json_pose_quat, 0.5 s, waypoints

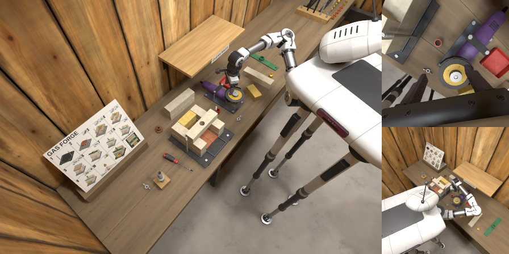R 542 216 220, 2 3 -100, 94 -33 1, 80. Base. Camera -152 871 1252, 47 -26 -85, -50 -86 -1
{"arm": {"position": [0.542, 0.216, 0.220], "rotation": [0.005, -0.814, -0.580, -0.016], "gripper": 0.080}, "base": [0.000, 0.000, 0.000]}

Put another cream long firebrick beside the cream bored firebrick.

{"arm": {"position": [0.616, 0.044, 0.183], "rotation": [0.004, -0.913, -0.406, -0.020]}}
